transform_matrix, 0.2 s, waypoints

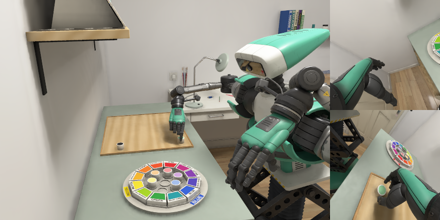R 362 -305 42, 0 0 -100, 17 99 0, 28, tips 15 17 124, 15 76 126, 6 43 74, -10 40 66, -21 39 60. L 336 386 255, 0 0 -100, -96 -29 0, 96, tips 15 12 123, 21 -106 124, 4 -106 125, -13 -107 122, -28 -104 102. Base. Camera 586 853 570, -12 -94 -32, -99 14 -2
right matrix: -0.986 0.168 0.002 0.362 0.168 0.986 -0.001 -0.305 -0.002 0.000 -1.000 0.042; gripper: 0.028; thumb: 0.015 0.017 0.124; index: 0.015 0.076 0.126; middle: 0.006 0.043 0.074; ring: -0.010 0.040 0.066; little: -0.021 0.039 0.060
left matrix: 0.290 -0.957 0.001 0.336 -0.957 -0.290 -0.001 0.386 0.001 -0.001 -1.000 0.255; gripper: 0.096; thumb: 0.015 0.012 0.123; index: 0.021 -0.106 0.124; middle: 0.004 -0.106 0.125; ring: -0.013 -0.107 0.122; little: -0.028 -0.104 0.102
base: 0.000 0.000 0.000

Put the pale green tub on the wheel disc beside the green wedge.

right matrix: -0.986 0.169 0.004 0.362 0.169 0.986 0.000 -0.305 -0.004 0.001 -1.000 0.033; gripper: 0.027
